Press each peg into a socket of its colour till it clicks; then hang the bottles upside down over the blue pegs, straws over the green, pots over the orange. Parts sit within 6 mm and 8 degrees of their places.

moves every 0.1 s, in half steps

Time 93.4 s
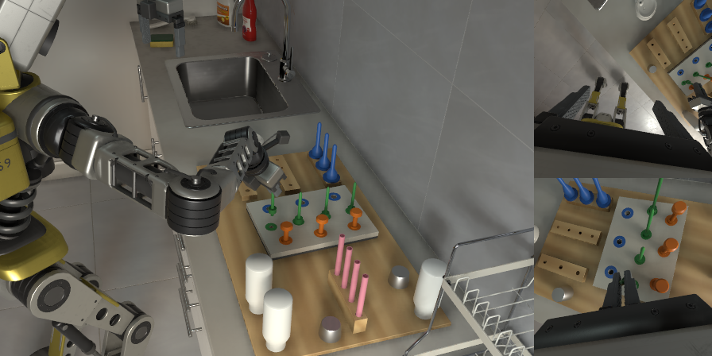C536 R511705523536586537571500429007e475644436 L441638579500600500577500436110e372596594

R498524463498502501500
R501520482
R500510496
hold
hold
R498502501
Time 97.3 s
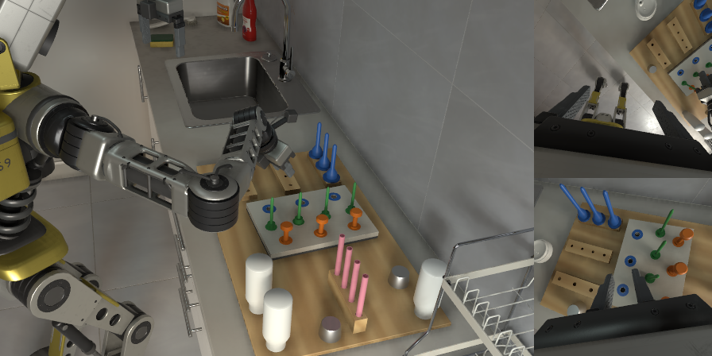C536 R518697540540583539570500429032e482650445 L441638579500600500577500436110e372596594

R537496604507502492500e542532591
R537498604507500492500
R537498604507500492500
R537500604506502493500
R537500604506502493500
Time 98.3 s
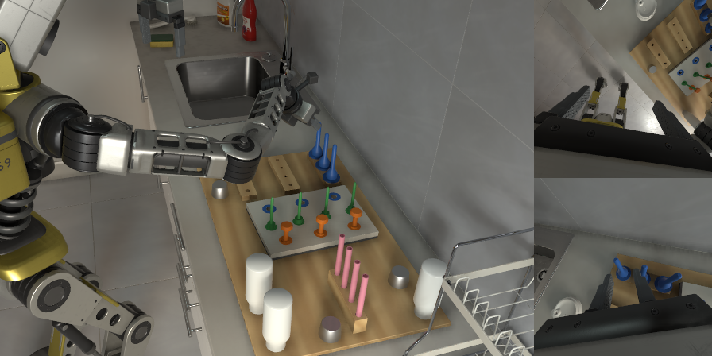C536 R538697595550572548569500428035e490662498 L441638580500600500577500436110e372596594

R520514548505502496500
R510512522503500497500
R504506505
hold
hold
hold
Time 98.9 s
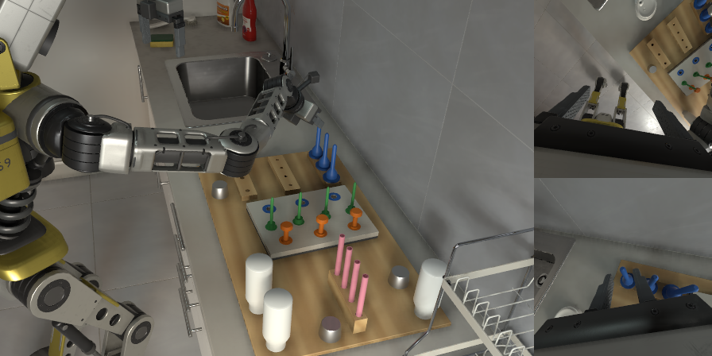C536 R540698599551571549569500428035e488663504 L441638579500600500577500436110e372596594

hold
R507512506
R513524514
R517534518
R518538520
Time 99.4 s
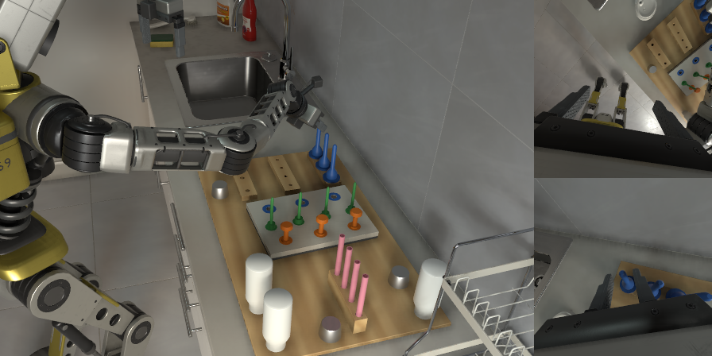C536 R542703602551571549569500428035e487664508 L441638579500600500577500436110e372596594

R518536516
R515528513
R508516507
hold
hold
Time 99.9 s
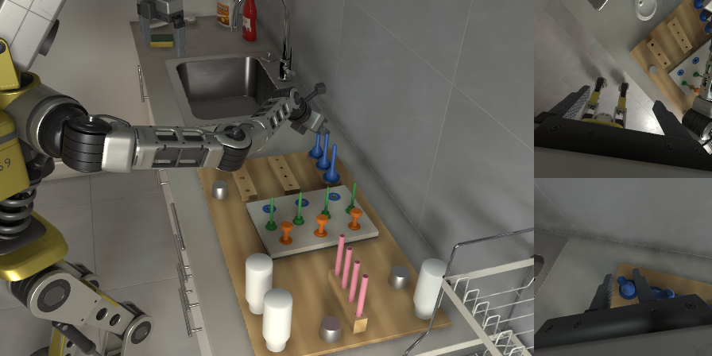C536 R545709605551571549569500428035e484666514 L441638579500600500577500436110e372596594

R500500500500500500465
hold
hold
hold
hold
hold
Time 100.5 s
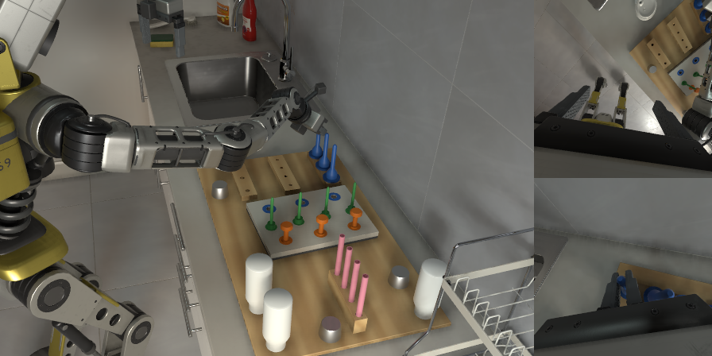C536 R545709605551571549569500428010e484666514 L441638579500600500577500436110e372596594

R500480500
R500458500
R502434499
R500420500
R500404500
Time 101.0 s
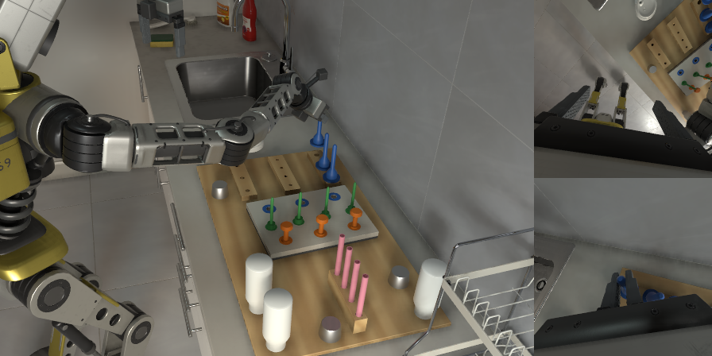C536 R545699605551571549569500428010e486661513 L441638579500600500577500436110e372596594

R499396498
R504402485
R506418466500502500500
R511452433500504500500e524480438
R516484405500504500500
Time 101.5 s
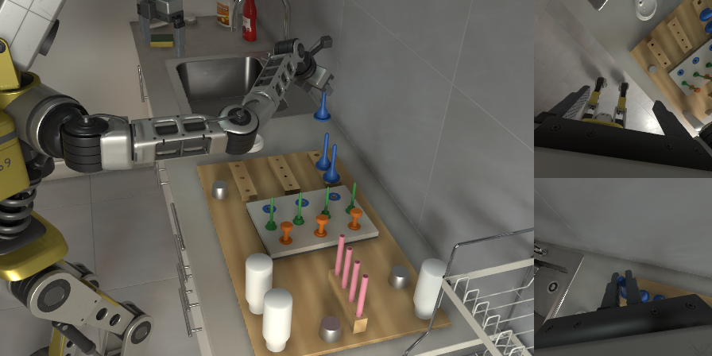C536 R546674600552571548568500427010e490651506 L441638580500600500577500436110e372596594

R520500390501504502500
R520504390501504502500
R518504390500506500500
R518502390500506500500
R518502390
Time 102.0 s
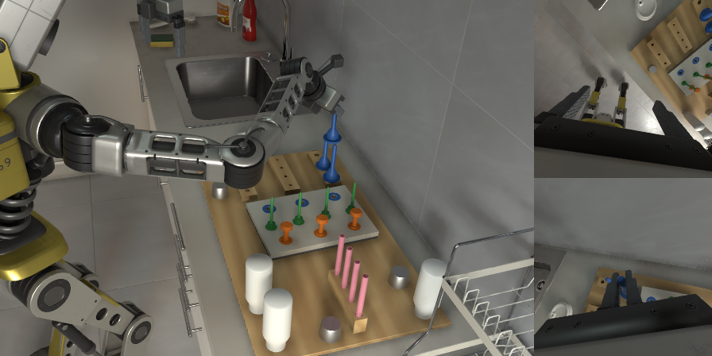C536 R550674570554570546565500424010e493653478 L441638579500600500577500436110e372596594

R518510399498504501500
R511546433
R504586472500502500500
R501608493
R500604500
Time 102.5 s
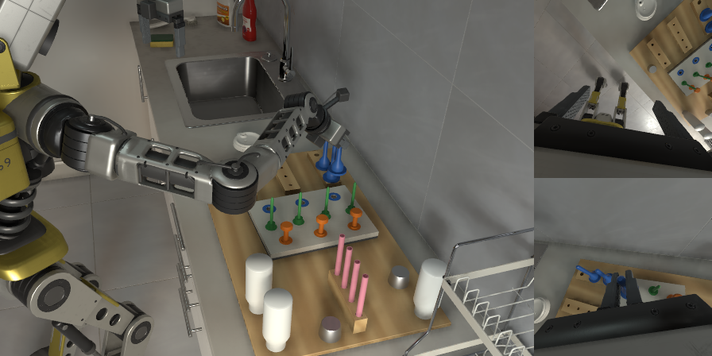C536 R553686552555571545563500422010e490656464 L441638579500600500577500436110e372596594

R500582500
R500558500
R500532500
R500514500
hold
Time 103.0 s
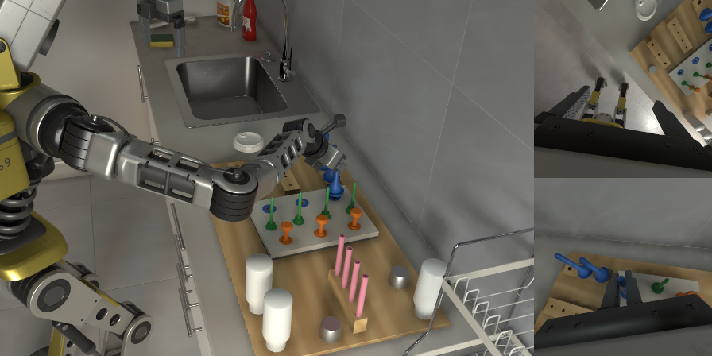C536 R553703552555570545563500422010e489660464 L441638579500600500577500436110e372596594

hold
hold
R499500503
R499502503
R500508500
R500514500
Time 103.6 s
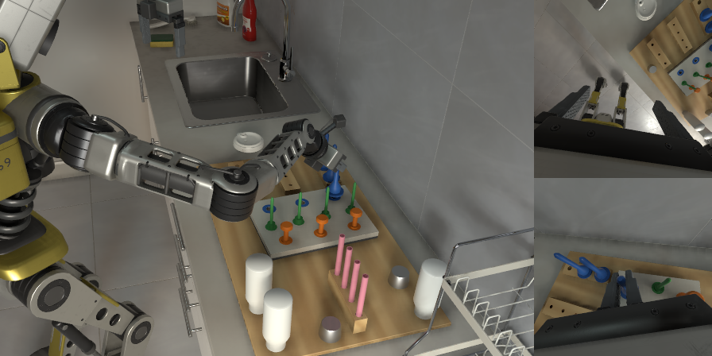C536 R553704553555570545563500422010e489660464 L441638579500600500577500436110e372596594

R500520500
R500522500
R500520500
hold
R500514500
hold
R500516500
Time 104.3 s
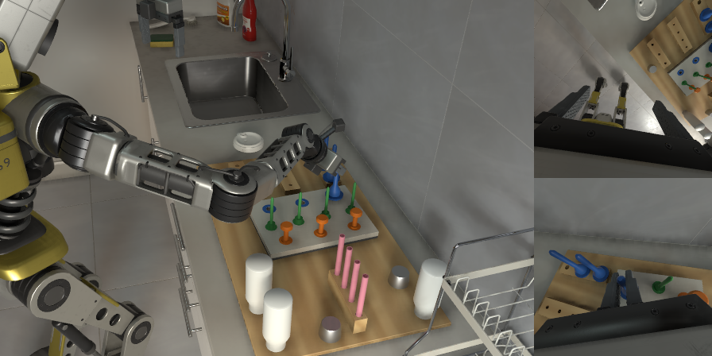C536 R553706553556570545563500422010e489661465 L441638579500600500577500436110e372596594

R500526500e502500504
R500536500
R500536500
hold
hold
R500512500
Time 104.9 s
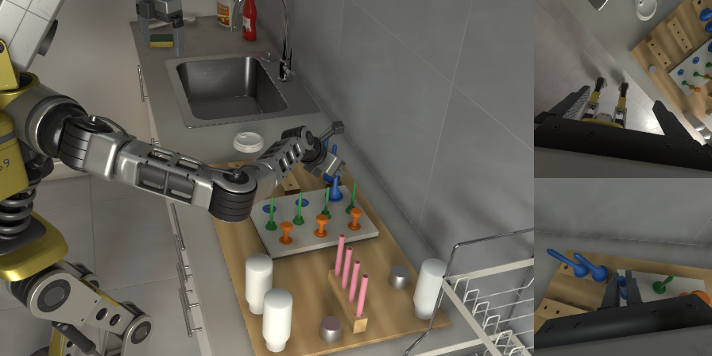C536 R553708553556569545563500422010e489661465 L440638579500600500577500436110e372596594

R500500500
R500496500
hold
hold
R497496499499502503523
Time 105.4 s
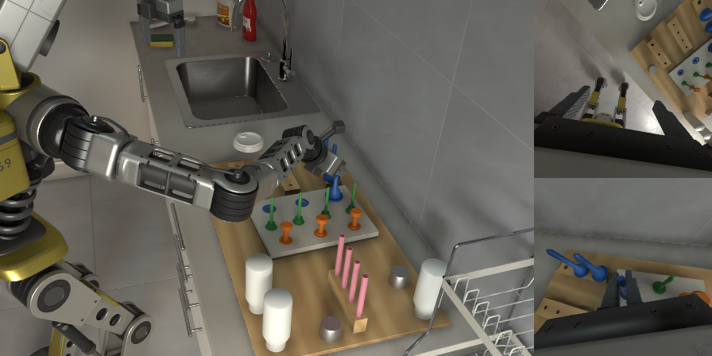C536 R553707553556570545563500422010e489660465 L441638579500600500577500436110e372597594

hold
R497496499
hold
hold
hold
hold
